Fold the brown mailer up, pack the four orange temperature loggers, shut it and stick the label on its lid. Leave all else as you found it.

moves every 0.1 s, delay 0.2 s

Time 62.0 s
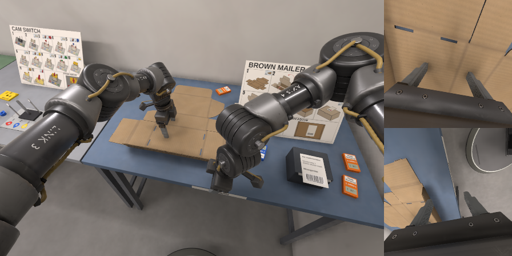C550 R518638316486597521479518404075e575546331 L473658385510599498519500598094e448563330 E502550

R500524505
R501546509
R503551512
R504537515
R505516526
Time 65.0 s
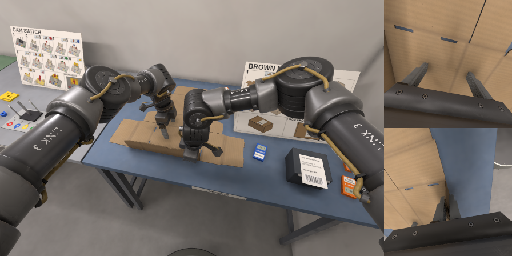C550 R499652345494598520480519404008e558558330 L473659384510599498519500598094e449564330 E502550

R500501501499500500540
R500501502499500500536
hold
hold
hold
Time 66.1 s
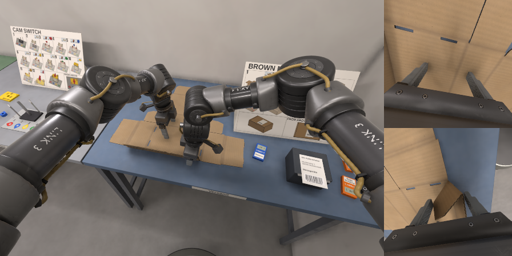C550 R500650348494598518480517404075e559556331 L473659384510599498519500598094e449564330 E502550

R509459503500498500460e513467501 Le497507499
R520464506502488497460
R533479514503477494460
R537496522503467491500
R534507526504461488500
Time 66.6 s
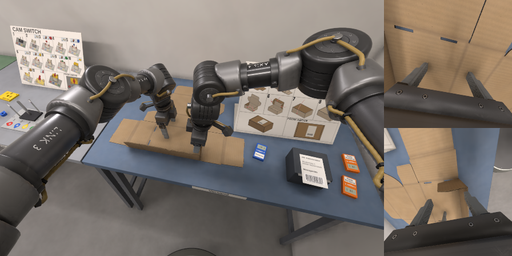C550 R509634353494598521496520402075e568542331 L474659385510599498519500598094e449564330 E502550

R529515530504458487500
R525518531504457486460e503497499
R524520531504457486460e498499500
R524519531504457486460e499501500
R525518532503457485472e502511501
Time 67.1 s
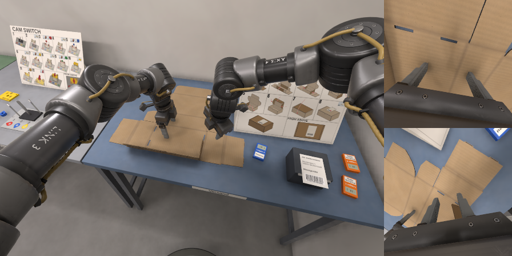C550 R523639366499597525565519427028e572540331 L473658384510599498519500598094e449563330 E502550

R525519532502460485500e505519501
R526523533502469488500e508527501
R526526531502479491500e507530500
R517519520501489495500
hold
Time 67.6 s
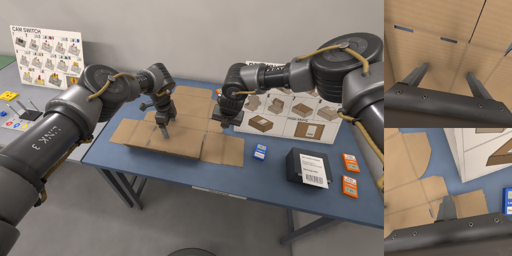C550 R535648381504595530597504475000e574547331 L473659384510599498519500598094e449564330 E502550

hold
R499501502
hold
hold
hold
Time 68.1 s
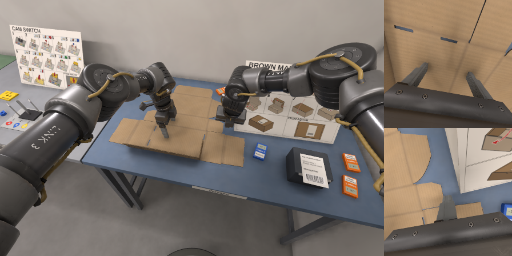C550 R538651384505595531598501481000e574551331 L473658384510599498519500598094e449563330 E502550

hold
R499502501
R499503501
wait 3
R500512502
R501522502
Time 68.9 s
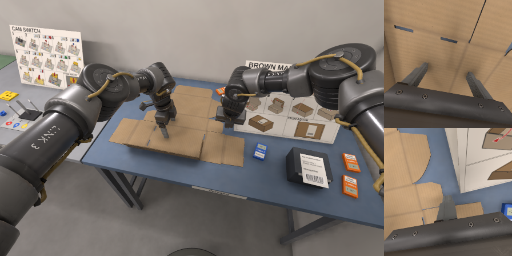C550 R538651384504595531598501481000e574552331 L473658384510599498519500598094e448563330 E502550

R500522502
R498513503
R494506503
R491503503
R492499503
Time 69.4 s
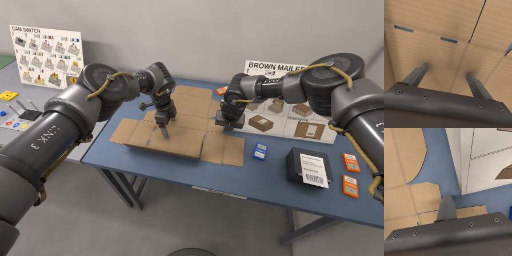C550 R538658384504595531598501481000e573557331 L473658384510599498519500598094e448563330 E502550

R496496503
R495491503
R493487504
R491485504
R489484505
